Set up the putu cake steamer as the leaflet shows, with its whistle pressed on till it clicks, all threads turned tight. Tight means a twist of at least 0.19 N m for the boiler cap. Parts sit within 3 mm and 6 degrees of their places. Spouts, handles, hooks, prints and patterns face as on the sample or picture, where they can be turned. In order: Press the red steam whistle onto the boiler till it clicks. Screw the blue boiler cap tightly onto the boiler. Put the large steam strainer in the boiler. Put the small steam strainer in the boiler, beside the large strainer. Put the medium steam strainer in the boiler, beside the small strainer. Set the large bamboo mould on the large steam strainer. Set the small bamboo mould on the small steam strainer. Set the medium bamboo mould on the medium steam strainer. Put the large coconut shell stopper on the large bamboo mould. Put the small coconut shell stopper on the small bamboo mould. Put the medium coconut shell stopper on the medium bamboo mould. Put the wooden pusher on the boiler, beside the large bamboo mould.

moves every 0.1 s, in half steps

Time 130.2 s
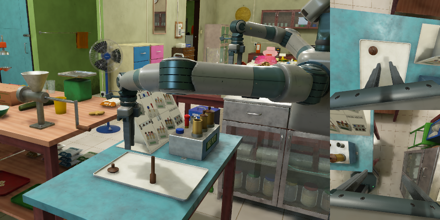C516 R599562663500600500553500585128e680509684 L463617524501600500522500598031e510532455

L402554437
L425554452
L451544470
L475526484
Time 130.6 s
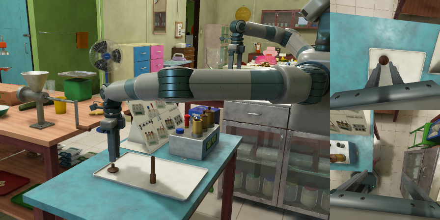C516 R599562663500600500553500585128e680509684 L451626517501600500522500598031e509538457

hold
hold
hold
hold
L502512499
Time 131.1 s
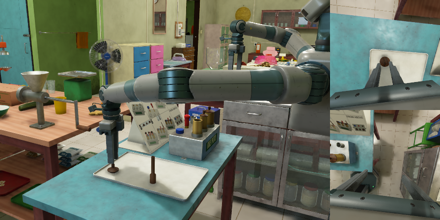C516 R599562663500600500553500585128e680509684 L450627516500600500522500598031e509539457

L500526500
L502534499
L502532499
L502522499
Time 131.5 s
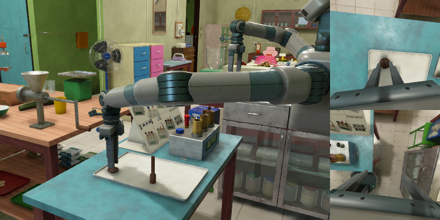C516 R599562663500600500553500585128e680509684 L450631516500600500522500598031e509542458

hold
hold
hold
L503498500500500500477
hold
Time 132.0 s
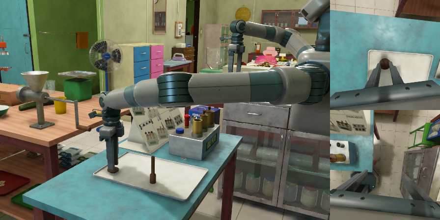C516 R599562663500600500553500585128e680509684 L450633516500600500522500598019e509542458

hold
L502498499
L502496499
L503480500e498488504
L508460501e500478500
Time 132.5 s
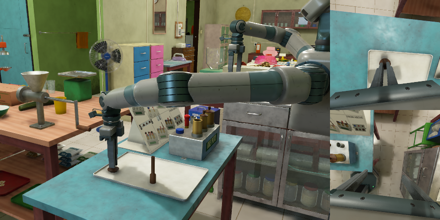C516 R599562663500600500553500585128e680509684 L450632516500600500522500598012e509542458

L527434512e504460489
L550416522
L577410537
L597416546
